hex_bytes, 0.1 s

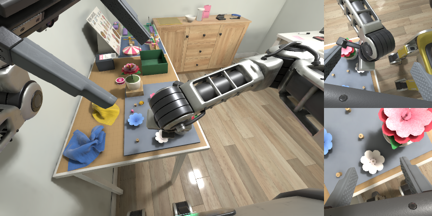R 21 353 225, 3 91 40, 100 0 -6, 68. L -47 76 146, 64 76 -3, -24 17 -96, 110. Base. Camera 496, 0 76 65, 100 0 0

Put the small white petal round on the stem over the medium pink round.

7EC7A48E77B180A898625800800800800800800000800800800
